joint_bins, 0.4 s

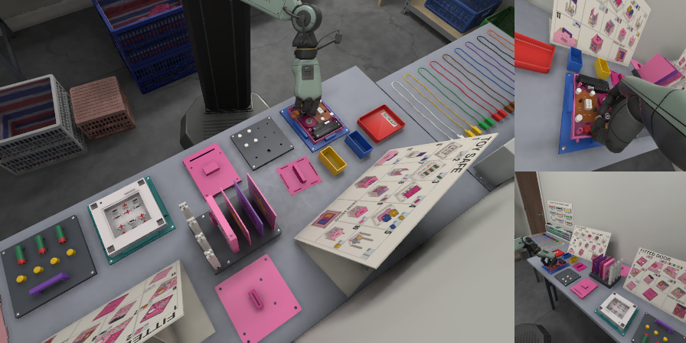R joints -53 -7 92 -32 -65 66, 401 279 27, 0 4 -100, 100 -6 0, 0, tips 22 42 129, 25 67 130, 8 54 76, -14 51 67. Torso joints 819. Base. Camera 988 53 770, -45 5 -89, 9 100 1

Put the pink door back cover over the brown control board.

129 127 139 131 120 122 15 128 125 128 127 133 129 128 127 134 128 127 133 128 128 128 128
